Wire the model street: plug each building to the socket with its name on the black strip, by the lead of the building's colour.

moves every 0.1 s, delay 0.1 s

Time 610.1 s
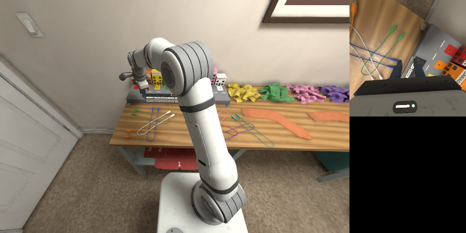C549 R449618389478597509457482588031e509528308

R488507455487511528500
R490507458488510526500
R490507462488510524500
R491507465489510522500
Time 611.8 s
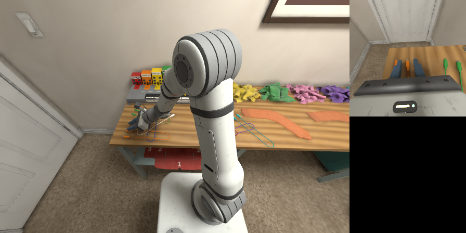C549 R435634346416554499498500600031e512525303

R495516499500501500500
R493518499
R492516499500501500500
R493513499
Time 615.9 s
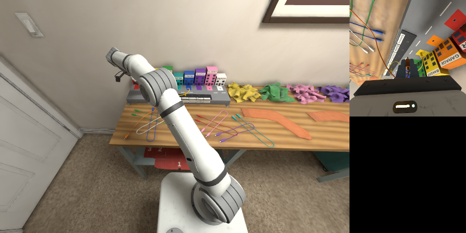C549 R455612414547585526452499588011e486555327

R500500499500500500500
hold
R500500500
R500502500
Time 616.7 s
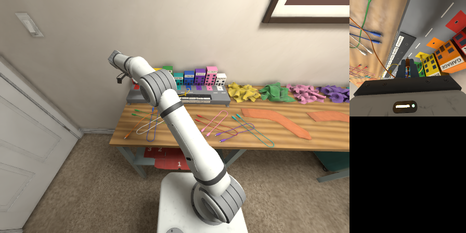C549 R455618414545585525452500588011e486555327

R500525500
R499520500
R500513500
R500508500
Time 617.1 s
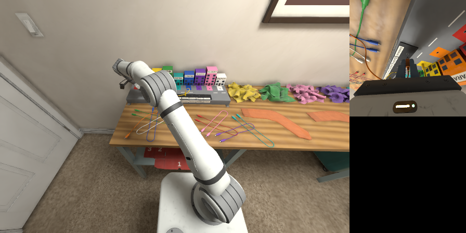C549 R455628414544586525452500588011e486557329

R500507500
R500509499
R499511500
R499513500
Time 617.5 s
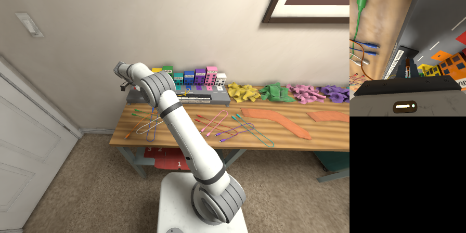C549 R455630414545586525452499588011e485558329

R499515500
R499515500
hold
hold
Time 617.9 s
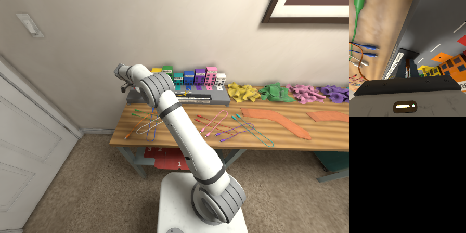C549 R455632415545585526452499588011e484559330

R500506500
R500501500
R500500500
hold
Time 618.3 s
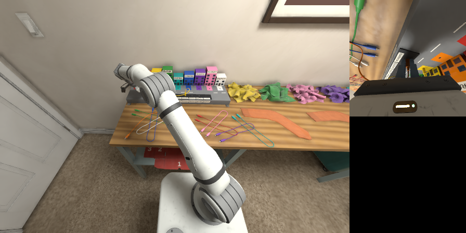C549 R455631414545586525452500588011e485558329

hold
R500499500500500500515
hold
hold
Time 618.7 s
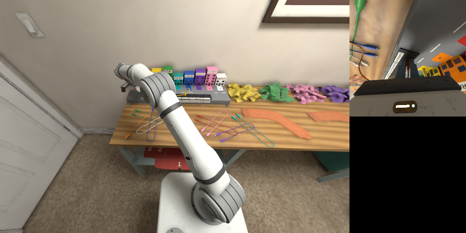C549 R455631414545586525452500588017e485558329

hold
hold
hold
R497495498
R493486495
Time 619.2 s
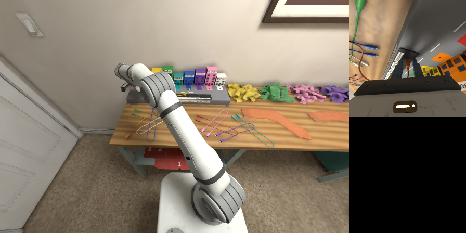C549 R455631414545586525452500588026e485558329

R486473492
R480461488499500501500
R477457481496498504500
R478463472491496509500
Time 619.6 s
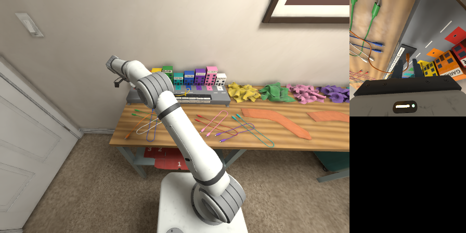C549 R447617409542588523451500587026e484556325

R483477464484494515505
R488493457479492521500
R493506452476490524500
R495511450475490525500
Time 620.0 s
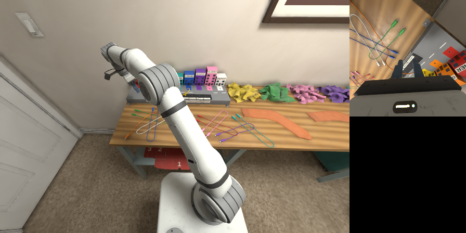C549 R442612392516599502440508580031e491544320

R494513450474490525500
R494514451474490525500
R495515451474490525500
R495516450474490526500
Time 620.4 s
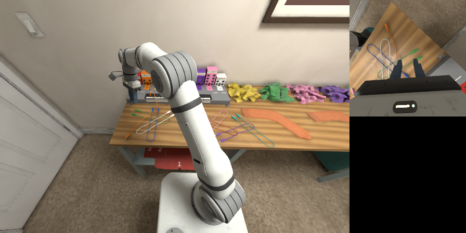C549 R439617372483593467426511567031e500538318

R494516450474490526500
R494517450474490525500
R494521451477491522500
R494526452482493518500
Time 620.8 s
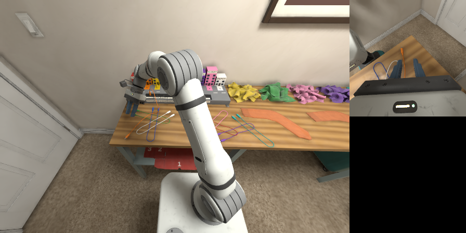C549 R436624351462566435415503553031e502539321

R495527460488495511500
R496525476494498505500
R498518490
R500509497
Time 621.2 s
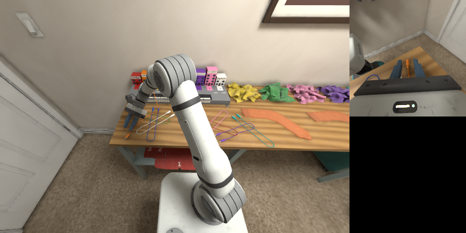C549 R435634340458554427413500549031e498543323

hold
R500500500
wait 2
R498505496
R496510493
R495515490
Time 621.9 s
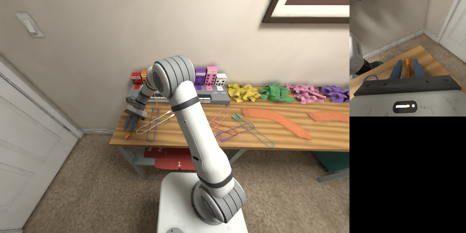C549 R434636338458554427413500549031e497543323

R495516491
R496514492
R498510494
R499505497
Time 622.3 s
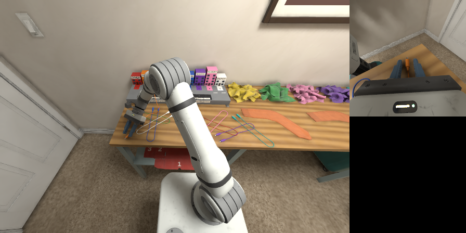C549 R432642335459554427413500549031e495545323

hold
R500501500500500500469
hold
hold
hold
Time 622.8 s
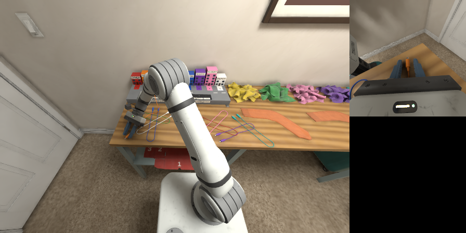C549 R432642335459554427413500549026e495545324

R499501500
hold
hold
hold
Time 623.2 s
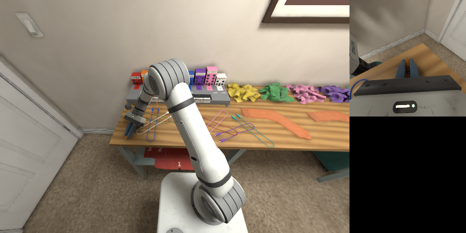C549 R432642335459554427413500549010e495545324

R500492504
R502482509
R504473521502500499500
R506471532505500497500
R507473543511500493500
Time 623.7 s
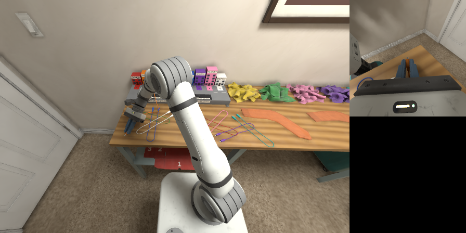C549 R433635341459556428413500549010e498543323

R508477549517500490500
R507481553523501487500
R507484554526501485500
R507484554528501484500
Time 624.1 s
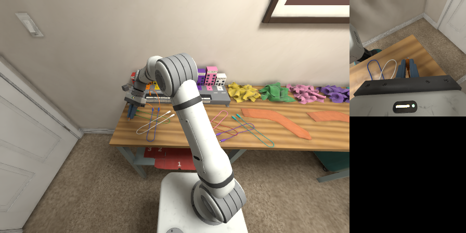C549 R436626362469578445413501550010e500541322

R506485555528500484500
R506486555528500484500
R507487556529501484500
R507488555529501484500
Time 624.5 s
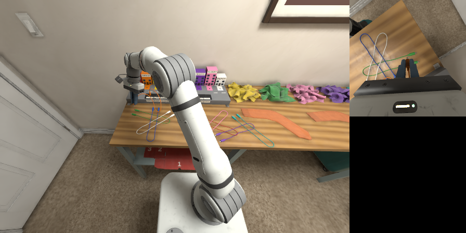C549 R439619384489597480414501550010e497542321

R506488555528500484500
R506488555528500484500
R506488555528501484500
R506489555526500485500
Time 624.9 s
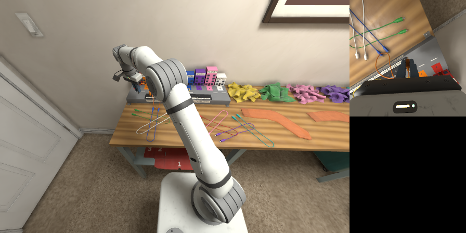C549 R442614407512597519414500551010e491547323

R506492555523500486500
R506495553517500490500
R505499547511500494500
R504507535
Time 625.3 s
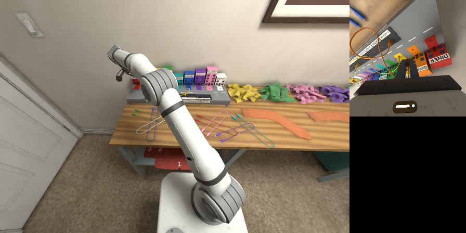C549 R445611432528584546415500552010e486560331

R502512521
R501509509
hold
hold
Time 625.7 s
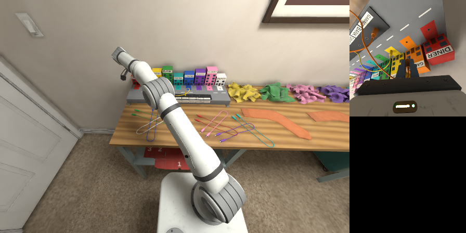C549 R446614437528583547415500552010e485566335

hold
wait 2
R499500499
hold
hold
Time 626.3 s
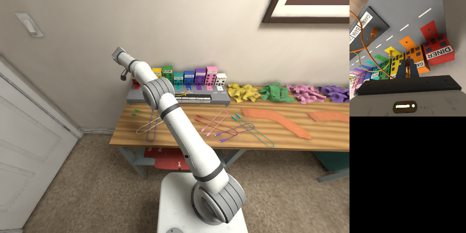C549 R446614437528584547414500552010e484566335

hold
hold
R501509500
R501518500
R501526501
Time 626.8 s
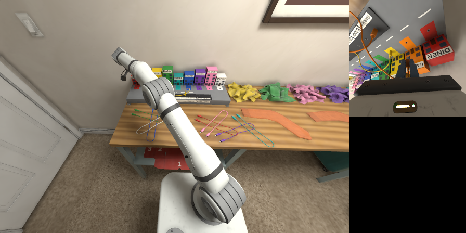C549 R446617437528584547414500552010e485566335

R501527501
R500525500
R500519500499500501500
R500512500
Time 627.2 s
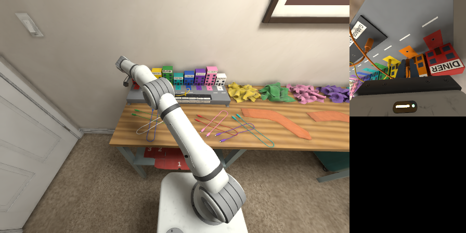C549 R446627437528584547415500552010e484568335

R500508500
R500507499
R500508499
R500510500
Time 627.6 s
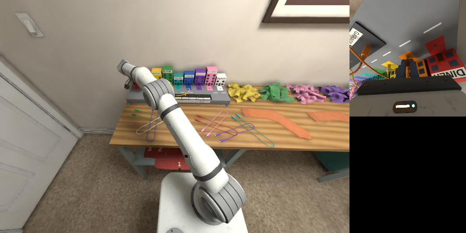C549 R446631437528584547415499552010e484568336

R500513500
R500514500
R500513500
hold
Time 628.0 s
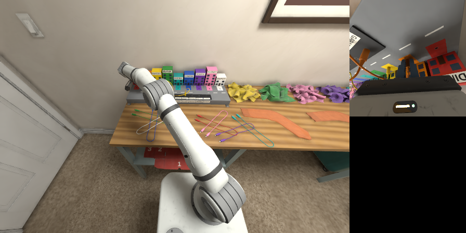C549 R446633438528583548415499552010e484568336

R500511500498500500500
R500506500
R500501500
R500499500
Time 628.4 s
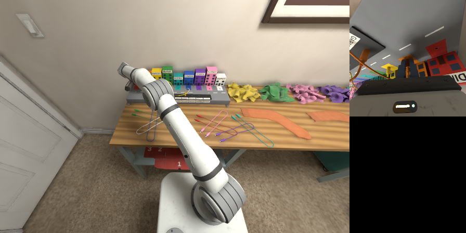C549 R446633437528583548415499552010e484568336

hold
hold
hold
R500499500500500500516
hold
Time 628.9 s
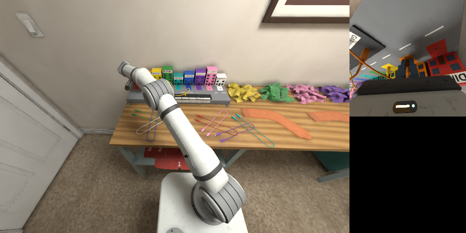C549 R446633437528584547415500552013e484569336

hold
hold
R500499499
R497492495500499500500
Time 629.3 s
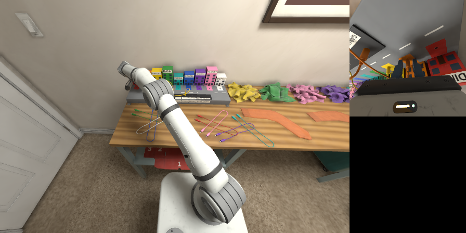C549 R446632437528584547415500552026e484568336

R494482490501498500500
R490469482501497501500
R488461477501495500500
R493462474500490496500
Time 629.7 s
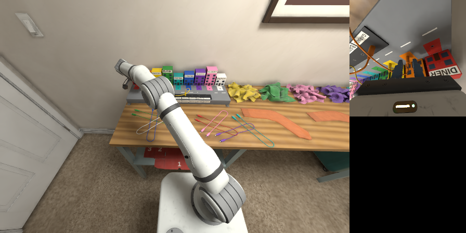C549 R443624432526584548413499549026e485559330

R500469472497485490504
R509480473494480483500
R514489474492477479500
R518495475491476477500
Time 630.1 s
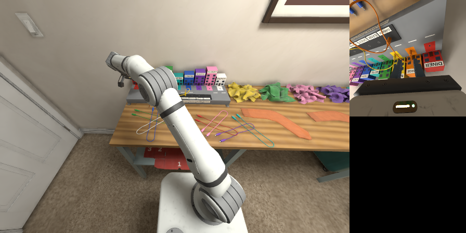C549 R444612421528581551405516526030e488548321

R520497477490476477500
R519499478490476477500
R519500479489477477500
R520500479489477476500
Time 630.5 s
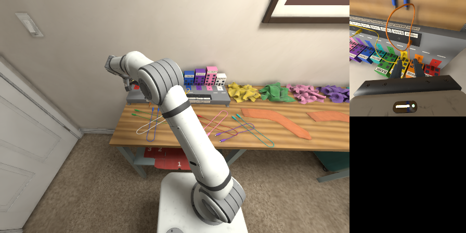C549 R452611411536578551413548489030e491540314

R520501480488477476500
R520502480487477477500
R520502480487478477500
R519503480487478477500
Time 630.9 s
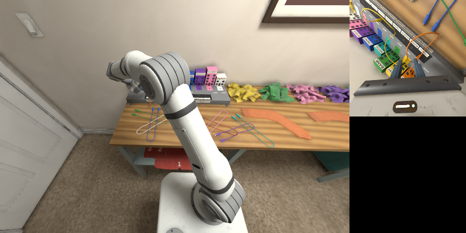C549 R461612402545573552447569450030e494535309

R518504480486478477500
R519505480486478477500
R519506480485479476500
R518507481485479476500
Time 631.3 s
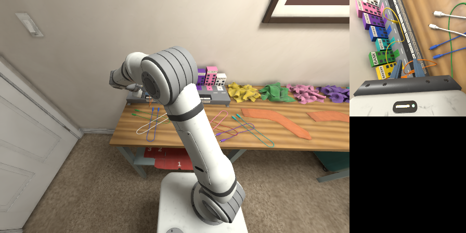C549 R468614394551568553485568428030e497531304

R518508482485480477500
R518509482484480477500
R517511482483480476500
R516515483483481476500
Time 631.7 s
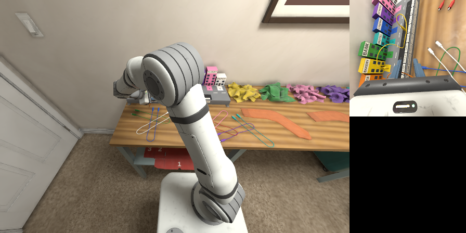C549 R476617387556562555529547417030e498529301

R517518483483482477500
R519525484483486478500
R519530486484489481500
R514529493489494487500
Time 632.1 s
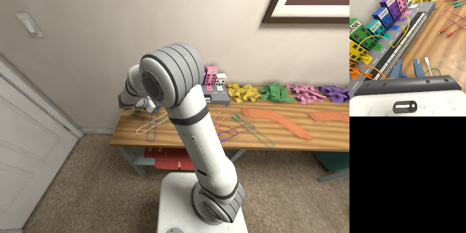C549 R483626380563556554559512420030e496531302

R508524499494499493500
R503514501
hold
hold
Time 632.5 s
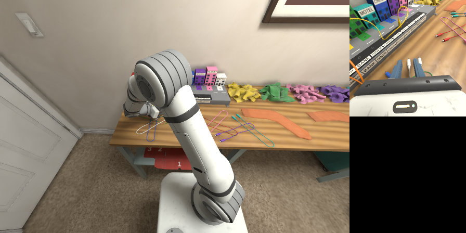C549 R487634379566554552562500421030e493534305

hold
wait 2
R500500501
hold
hold
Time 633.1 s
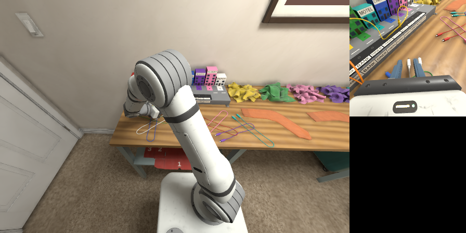C549 R486634379566554552561500421030e493534305

hold
R503505501
R507511502
R509516504
R508517505
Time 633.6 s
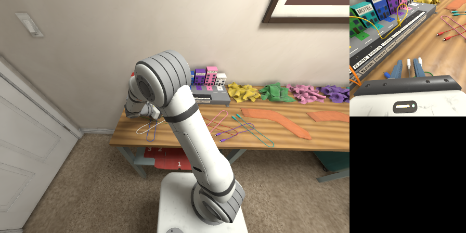C549 R488637380566554552561500421030e493535307

R506515505
R504511504
hold
R501501500
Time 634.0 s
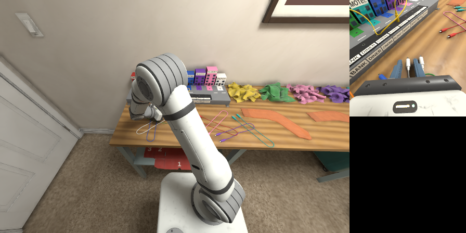C549 R490643382566554552561500421030e492538310

R501501500500501500470
hold
hold
hold
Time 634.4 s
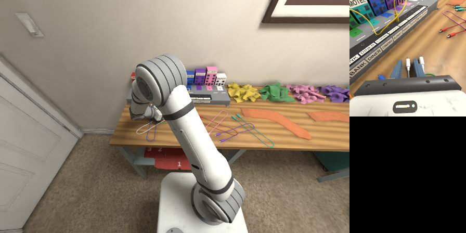C549 R491643381567554551561500420022e491538311

hold
hold
hold
hold
